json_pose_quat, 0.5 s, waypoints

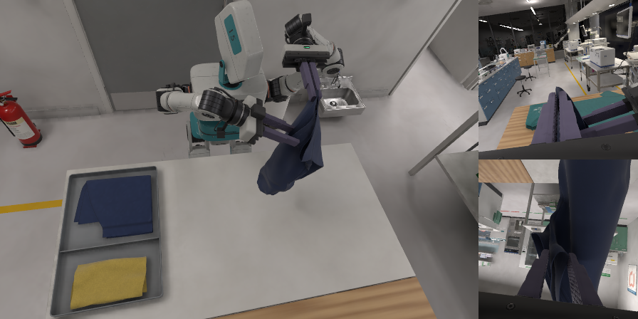R 545 83 549, 22 90 -37, -97 23 0, 32. L 498 129 661, 99 -7 -14, -7 -100 0, 5. Base. Camera 1019 -243 1194, -53 20 -83, 19 98 11
{"right": {"position": [0.545, 0.083, 0.549], "rotation": [0.439, -0.512, 0.651, 0.347], "gripper": 0.032}, "left": {"position": [0.498, 0.129, 0.661], "rotation": [0.025, 0.754, -0.026, 0.656], "gripper": 0.005}, "base": [0.000, 0.000, 0.000]}

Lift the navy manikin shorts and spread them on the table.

{"right": {"position": [0.544, 0.083, 0.550]}, "left": {"rotation": [0.024, 0.753, -0.026, 0.657], "gripper": 0.004}}
